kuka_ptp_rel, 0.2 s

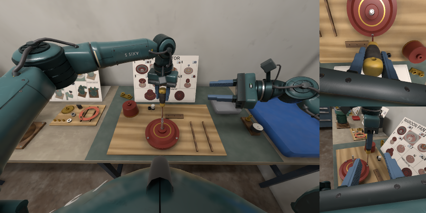R joints 24 72 -21 118 -52 42 -71, 443 -190 1091, 38 88 -28, 90 -29 32, 50. L joints 98 8 -94 73 -82 89 -131, 503 -12 1012, 0 0 -100, 27 96 0, 32. Torso joints 406. Base. Head 0 45. Camera 111 0 1337, 71 0 -70, 0 -100 0

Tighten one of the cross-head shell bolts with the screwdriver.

R: PTP_REL {A1 -0.12, A2 0.11, A3 0.09, A4 0.12, A5 0.07, A6 -0.09, A7 -0.03}
L: PTP_REL {A1 0.92, A2 -0.32, A3 0.02, A4 -0.41, A5 0.78, A6 0.80, A7 10.67}
L: GRIP(18.5)
